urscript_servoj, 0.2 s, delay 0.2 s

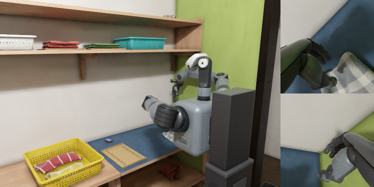R joints 99 77 -97 61 -88 60 -148, 701 -419 274, 0 0 -100, 91 -42 0, 45, tips 17 16 124, 26 78 124, 6 78 125, -15 78 121. L joints 95 1 -100 68 61 -63 95, 577 -232 51, -2 1 -100, -100 9 2, 45, tips 17 -16 124, 26 -77 124, 6 -77 125, -15 -77 121. Torso joints 604. Base. Camera -602 804 663, 82 -53 -20, -55 -84 -2
servoj([1.7341, 1.3435, -1.6928, 1.0725, -1.5366, 1.0496, -2.5847]) # right
rq_move(135) # right
set_thumb([0.017, 0.016, 0.124]) # right
set_index([0.026, 0.078, 0.124]) # right
set_middle([0.006, 0.078, 0.125]) # right
set_ring([-0.015, 0.078, 0.121]) # right
servoj([1.6588, 0.0146, -1.7398, 1.1816, 1.0669, -1.0911, 1.6628]) # left
rq_move(135) # left
set_thumb([0.017, -0.016, 0.124]) # left
set_index([0.026, -0.077, 0.124]) # left
set_middle([0.006, -0.077, 0.125]) # left
set_ring([-0.015, -0.077, 0.121]) # left
set_torso([0.604])
set_base([0.000, 0.000, 0.0000])

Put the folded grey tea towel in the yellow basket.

set_index([0.027, 0.078, 0.125]) # right
servoj([1.6495, 0.0104, -1.7472, 1.1817, 1.0548, -1.0873, 1.6754]) # left
rq_move(134) # left
set_thumb([0.017, -0.015, 0.123]) # left
set_middle([0.006, -0.078, 0.124]) # left
set_ring([-0.015, -0.078, 0.121]) # left
set_base([0.000, 0.000, 0.0002])
